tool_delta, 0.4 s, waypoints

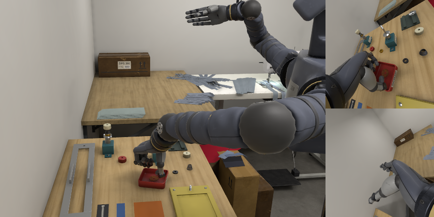R 118 84 1347, -96 17 -20, -20 4 98, 96, tips 15 -12 123, 21 106 124, 4 106 125, -13 107 122, -28 104 102. L -26 516 885, -2 100 4, 56 4 -82, 22, tips 17 -21 107, 17 -73 108, 6 -43 74, -10 -40 66, -22 -39 59. Base. Camera 545, 0 33 94, 100 -1 0

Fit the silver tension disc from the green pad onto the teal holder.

R500500500 L511489428500500501502t499502500i500498499m500500500r500500500l500500500 B500500500
